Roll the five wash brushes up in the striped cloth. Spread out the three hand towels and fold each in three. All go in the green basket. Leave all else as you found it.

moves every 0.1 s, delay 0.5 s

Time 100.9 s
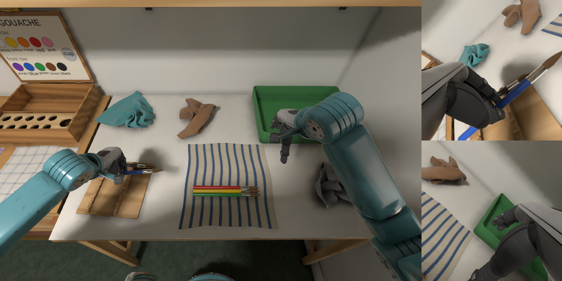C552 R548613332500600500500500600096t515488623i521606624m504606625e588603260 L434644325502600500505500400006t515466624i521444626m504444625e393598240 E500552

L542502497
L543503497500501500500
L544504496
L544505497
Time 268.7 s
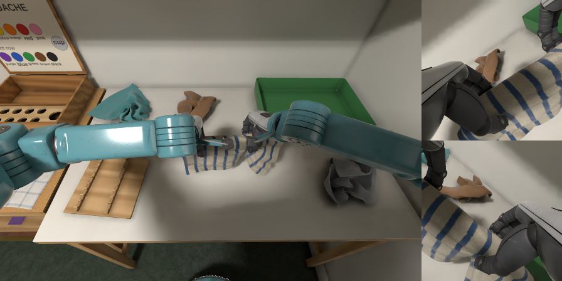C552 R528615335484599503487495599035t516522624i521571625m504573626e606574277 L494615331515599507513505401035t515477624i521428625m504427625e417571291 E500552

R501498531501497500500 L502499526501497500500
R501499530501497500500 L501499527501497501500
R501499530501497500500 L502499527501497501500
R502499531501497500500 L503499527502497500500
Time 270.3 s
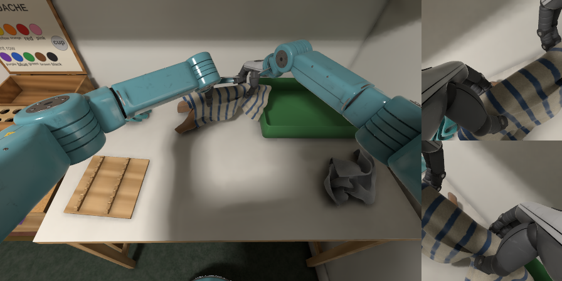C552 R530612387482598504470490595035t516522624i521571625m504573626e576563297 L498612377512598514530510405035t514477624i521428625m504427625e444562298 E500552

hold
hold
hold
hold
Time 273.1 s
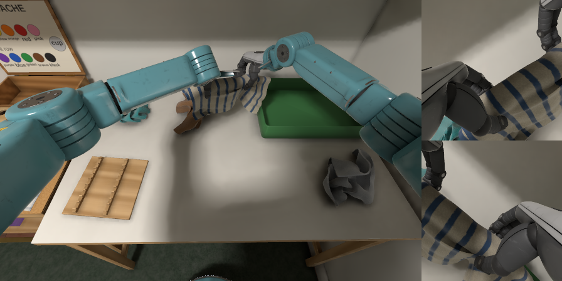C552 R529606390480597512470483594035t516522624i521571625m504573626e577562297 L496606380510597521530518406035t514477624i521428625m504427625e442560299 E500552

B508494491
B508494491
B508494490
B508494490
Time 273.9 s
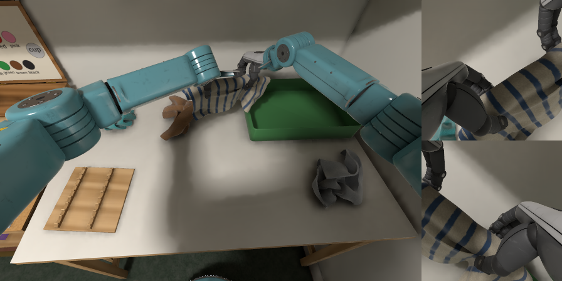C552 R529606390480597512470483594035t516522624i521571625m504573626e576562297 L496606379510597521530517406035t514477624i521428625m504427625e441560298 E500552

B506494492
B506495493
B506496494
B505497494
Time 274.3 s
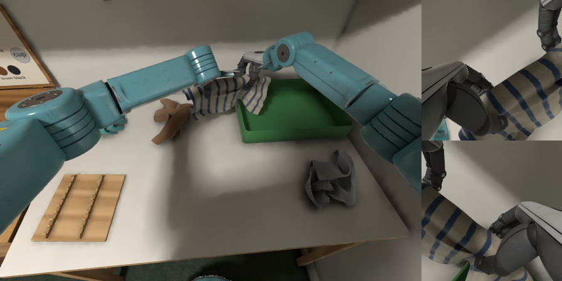C552 R529606390480597512470483594035t516522624i521571625m504573626e576562297 L496606380510597521530517406035t514477624i521428625m504427625e442560298 E500552

B503498495
B502498497
B502498498
hold
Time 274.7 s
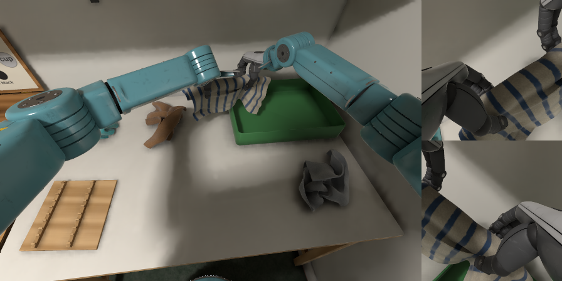C552 R529605390480597512470483594035t516522624i521571625m504573626e577562297 L496606380510597521530518406035t514477624i521428625m504427625e442560299 E500552

hold
B501499499
B502498497
B504498496
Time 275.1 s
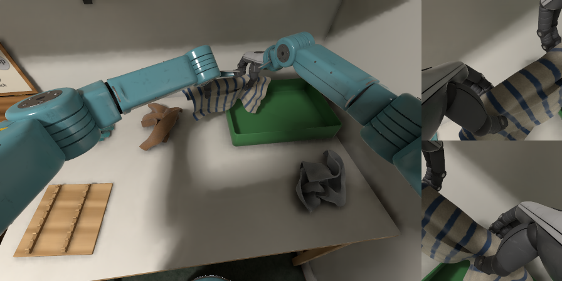C552 R529605390480597512470483594035t516522624i521571625m504573626e577562297 L496606380510597521530517406035t514477624i521428625m504427625e442560299 E500552

B505497495
B505496494
B506495493
B507495492
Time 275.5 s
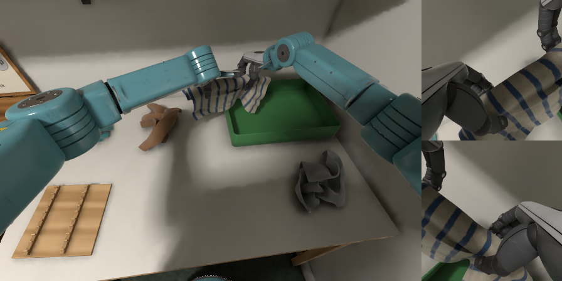C552 R529605390480597512470483594035t516522624i521571625m504573626e577562297 L496605380510597521530518406035t514477624i521428625m504427625e442561299 E500552

B507494491
B507494491
B508494491
B508494490
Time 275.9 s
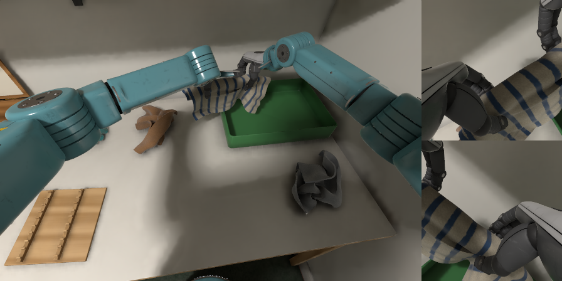C552 R529606390480597512470483594035t516522624i521571625m504573626e577562297 L496606380510597521530517406035t514477624i521428625m504427625e442560299 E500552

B508494490
B508494490
B508494491
B508494491
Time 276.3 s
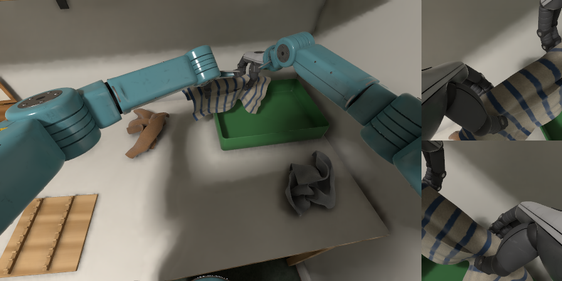C552 R529605390480597512470483594035t516522624i521571625m504572626e576562297 L496606380510597521530517406035t514477624i521428625m504427625e441560298 E500552

B507494492
B506495492
B505496493
B505497494
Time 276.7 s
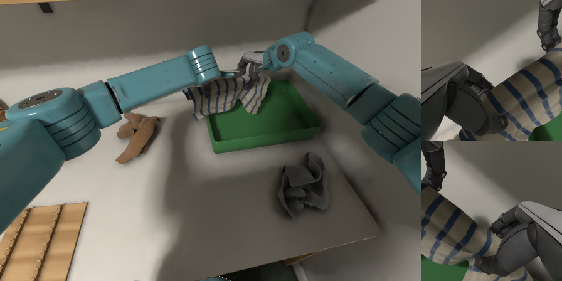C552 R529605390480597512470483594035t516522624i521571625m504572626e576562297 L496606380510597521530517406035t514477624i521428625m504427625e442560298 E500552

B504497495
B503497497
B502498498
Rt501514497i499492498m500494498 Li500509498m500505499
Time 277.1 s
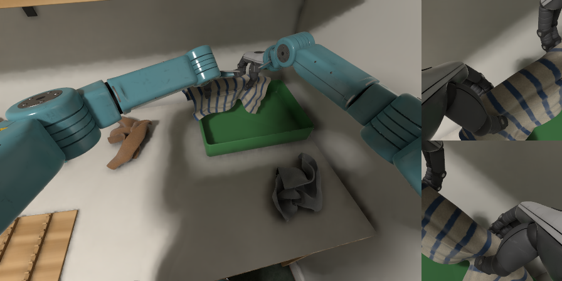C552 R529606390480597512470483594035t516522624i521571625m504572626e576562297 L496606379510597521530517406035t514477624i521428625m504427625e442560299 E500552

Rt501514497 B501500499
B502499498
Ri500495499 Lt501490498m500504499 B503498496
Rt500510498i500494499m501496499 Lt500495500i500503500m500503500 B504496495
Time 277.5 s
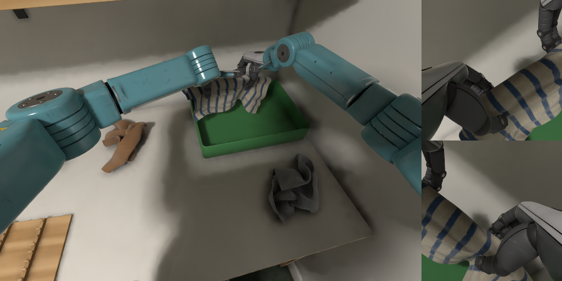C552 R529606390480597511470483594033t515523624i521571625m504572626e577562297 L496606379510597521530517406034t515477624i521428625m504427625e442560299 E500552

Rt500509498m501497500 Lt500497500m500503500 B506495493
Ri500493499m500496500 Lt499505503i500499502m500502501 B499501501
Rt501509498 Lt499504503i500500502m500503501
Rt501510498i500493498m500496499 Lt499502502i500501501m500503501
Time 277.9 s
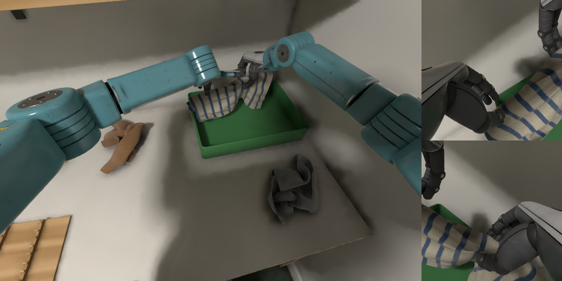C552 R529606390480597511470483594025t516528623i520568625m504569624e577562297 L496605380510597521531518406017t516466622i521436624m504432624e442560299 E500552

Ri500492498m500496499 Lt500497500i500505500m500504500
Rt501511497m500495499 Lt500495500i500506500m500505500
Li500505500m500505500
Li500504500m500505500
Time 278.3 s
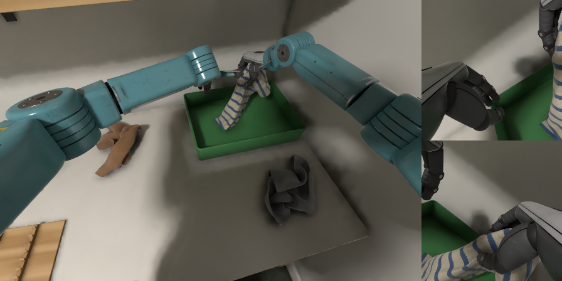C552 R529606390480597511470483594023t515529623i521567625m504568625e577562296 L496606379509597521531517406015t516466623i521437625m504435625e442560299 E500552

Lt500498499i500502499m500501500
Lt500493498i500506498m500502499
Lt501488496i500508497m500503498
Lt501489496i500507497
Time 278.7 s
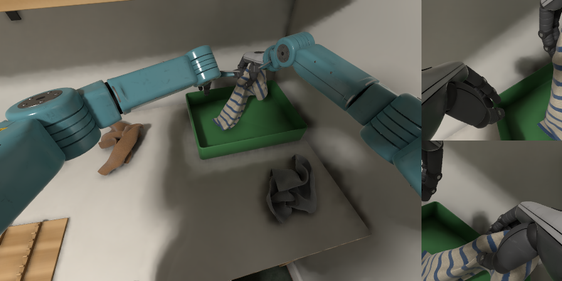C552 R529606390480597511470483594023t516529624i521567625m504567625e577562296 L496606379509597521531517406008t515464624i521442626m504440625e442560299 E500552

Li499506498
hold
Li499506498
Lt501494497
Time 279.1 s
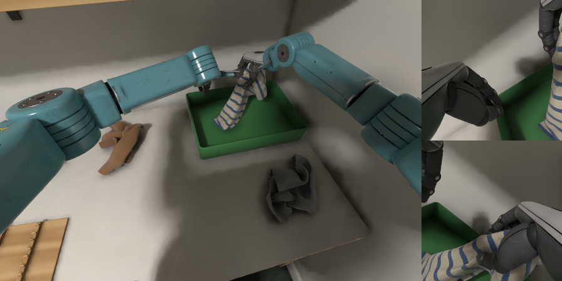C552 R529606390480597511470483594023t516529624i521567625m504567625e577562297 L496606379509597521531518406000t515459623i521447624m504443625e442560299 E500552

Li500505498
Lt500507502i501497501m500499502
Li501496501
hold
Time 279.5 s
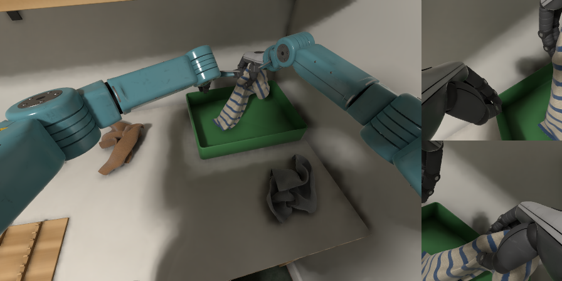C552 R529606390480597511470483594023t516529624i521567625m504567625e577562297 L496606380509597521531518406000t515456622i521447625m504446623e442560299 E500552

hold
hold
Li500501500
Lt501499500i499501500
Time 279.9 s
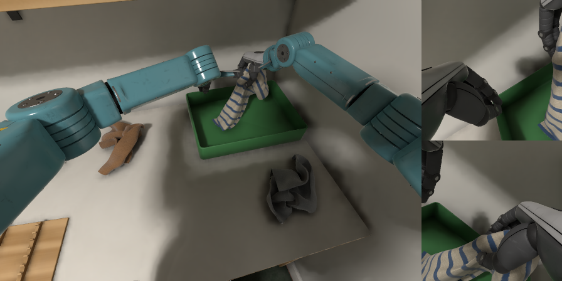C552 R529606390480597511470483594023t516529624i521567625m504567625e577562297 L496606380509597521531518406000t514459623i521446625m504445625e442560299 E500552

hold
hold
hold
hold
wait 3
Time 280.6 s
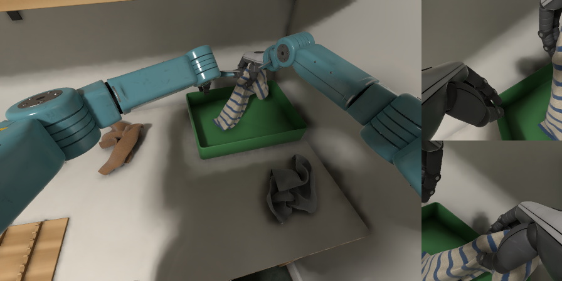C552 R529606390480597511470483594023t516529624i521567625m504567625e577562297 L496606380509597521531518406002t515462624i521444626m504444625e442560299 E500552

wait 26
R510503502500500499500
R519506504501500498500
R522508504501500497500
R519508503501500497500
R516509502501501497500i499492498
R514510502501502497500
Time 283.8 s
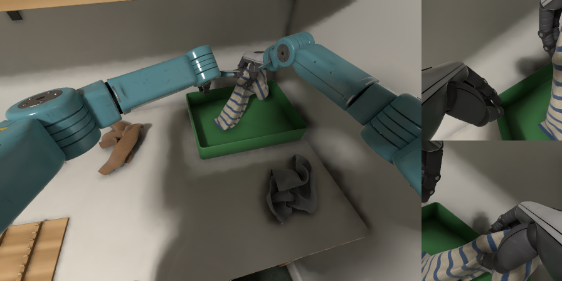C552 R529606390480597511470483594023t516529624i521567625m504567625e577562297 L496606380509597521531518406002t515462624i521444626m504444625e442560299 E500552

R513511501501502497500
R512512501501502497500
R509512500501502496500
R506513499501502496500t500512497
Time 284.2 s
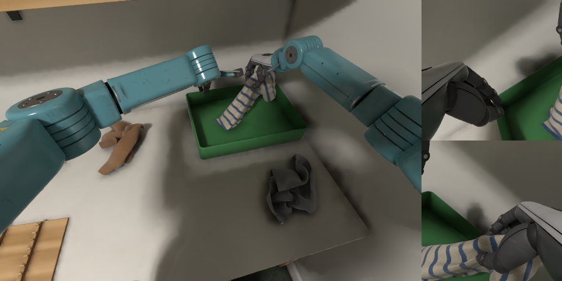C552 R537609392484598513469483594022t516529624i521567625m504567625e579563296 L496606380509597521531518406002t515462624i521444626m504444625e442560299 E500552

R504515499501502498500
R504517498501502499500
R503519497500502498500
R502520497500502498500i500491498
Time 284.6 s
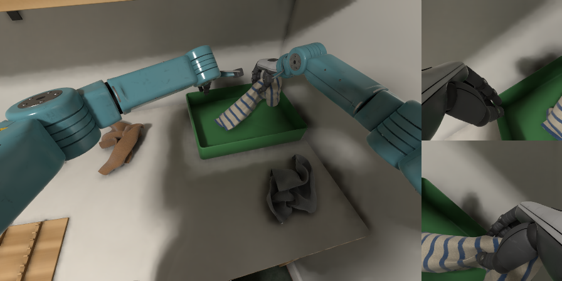C552 R543613392488598514471483594022t516529624i521567625m504566625e580564295 L496606380509597521531518406002t515462624i521444626m504444625e442560299 E500552

R501522496501501498500
R501521496501501498500m501496498
R501514497500501499500
hold
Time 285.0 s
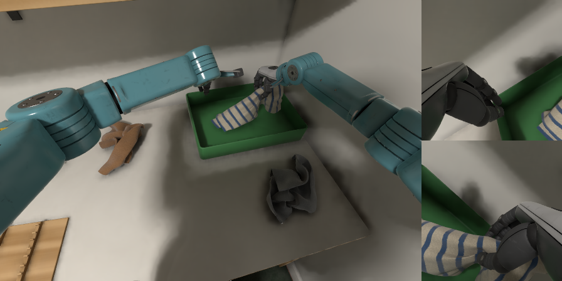C552 R546620392492598516473482595022t515529624i521567625m504566625e581567294 L496606380509597521531518406002t515462624i521444626m504444625e442560299 E500552

Rm500496499
hold
hold
hold
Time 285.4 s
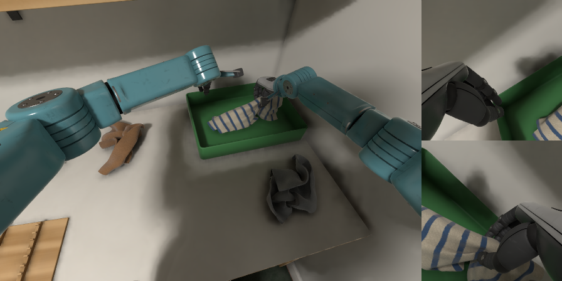C552 R546629390495598517475483595021t515530624i521566625m504566625e579571293 L496606380509597521531518406002t515462624i521444626m504444625e442560299 E500552

Rt501512497
R500500500
R499504499
R497509498499500500500i500492498
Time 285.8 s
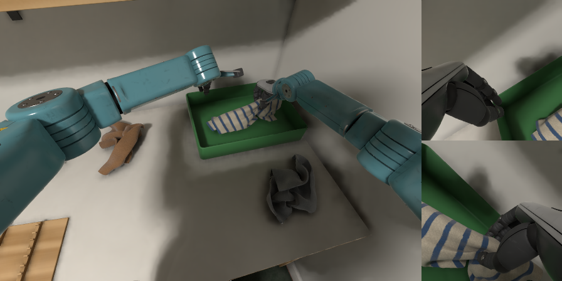C552 R546630390496598517475483595020t515530624i521565625m504566625e579572293 L496606380509597521531518406002t515462624i521444626m504444625e442560299 E500552

R496512497498500499500
R495512498
R496512498499500499500m500495498
R497511498498500500500
R498510498
R499509499
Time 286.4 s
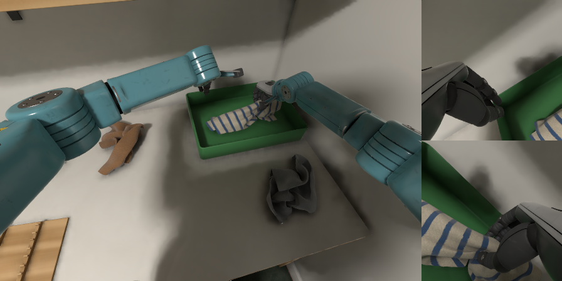C552 R546632390496599516475483595020t515530624i521565625m504566625e578572293 L496606380509597521531518406002t515462624i521444626m504444625e442560299 E500552

R498509498500500499500
R498509498
R499509499499500499500
R499508499
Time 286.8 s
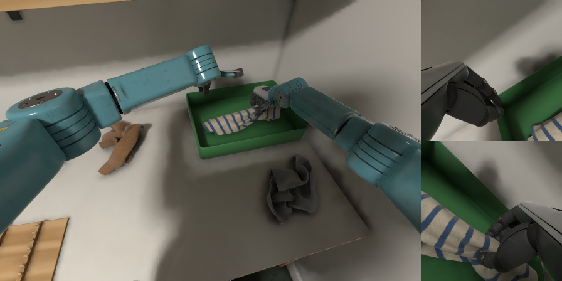C552 R544637388496599514475486596020t515530624i521565625m504566625e574574293 L496606380509597521531518406002t515462624i521444626m504444625e442560299 E500552

R498507499
R500508498
R500505499
R500504499499500500500
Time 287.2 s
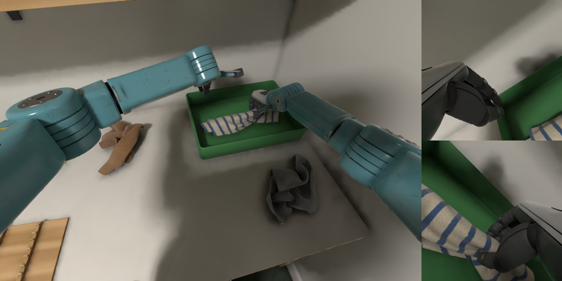C552 R544641388497599513475486596020t515530624i521565625m504566625e572575293 L496606380509597521531518406002t515462624i521444626m504444625e442560299 E500552

hold
hold
hold
hold
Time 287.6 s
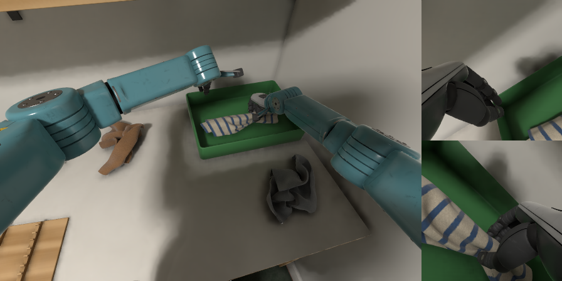C552 R543644387497599513475487596020t515530624i521565625m504565625e569575293 L496605380509597521531518406002t515462624i521444626m504444625e442560299 E500552

hold
Rt501510498i500494499m500497499
Rt500503499i500499500m500499500
Rt500493500i500507501m500506500
Rt500492500i500508501m500507500
Rt500492500i500508500m500507500
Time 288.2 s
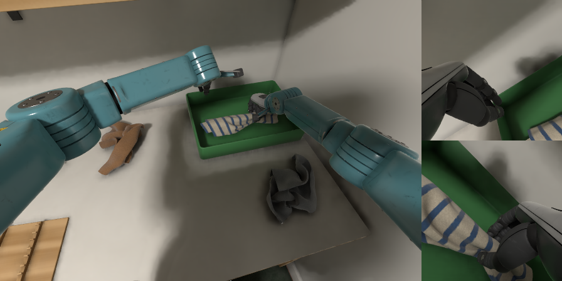C552 R543644388497599512475487596020t515530624i521564625m504565625e568575293 L496606380509597521531518406002t515462624i521444626m504444625e442561299 E500552

Rt500496500i500505500m500504500
Rt500499500i500503500m500503500
Rt500499500i500504500m500503500
Rt500495500i500507500m500506500
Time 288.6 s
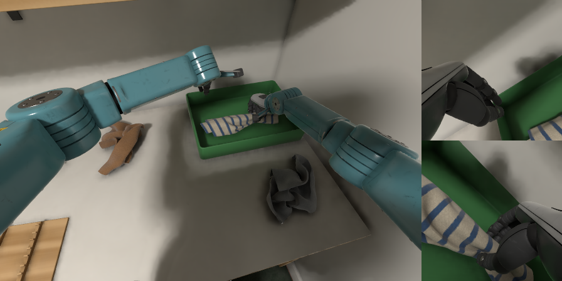C552 R543644387497599512475488596027t515526624i521568625m504568625e568575293 L496606380510597521531518406002t515462624i521444626m504444625e442560299 E500552

Ri499507500m500503500
Ri500503500
Rt500497500m500501500
R500496501t500497500
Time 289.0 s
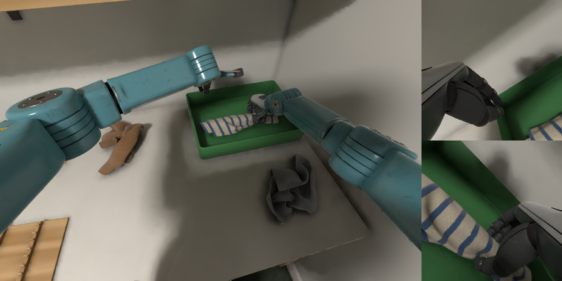C552 R543644387497599512475488596039t515521624i521574625m504575625e568575293 L496605380509597521531518406002t515462624i521444626m504444625e442560299 E500552

R500491501m500502500
R500488500t500497500i500502500m500503500
R500489499i500501500m500502500
R501489500t500496500i500504500m500504500
